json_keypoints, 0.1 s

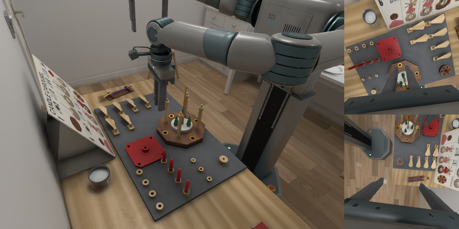R 525 -360 344, 0 0 -100, 100 -6 0, 128. L 644 -45 171, 0 0 -100, -15 -99 0, 26. Base. Camera 952 495 622, -44 -65 -62, -85 52 6
{"right": {"points": [525.2, -360.0, 463.7, 451.1, -355.0, 343.8, 598.8, -364.2, 343.5]}, "left": {"points": [643.4, -44.9, 291.2, 640.0, -68.1, 171.2, 647.1, -22.2, 171.1]}, "base": [0.0, 0.0, 0.000]}

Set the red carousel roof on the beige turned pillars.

{"right": {"points": [525.2, -360.3, 463.5, 451.1, -355.2, 343.7, 598.8, -364.4, 343.3]}, "left": {"points": [691.1, -16.3, 248.0, 683.0, -38.3, 128.1, 699.2, 5.2, 128.0]}}
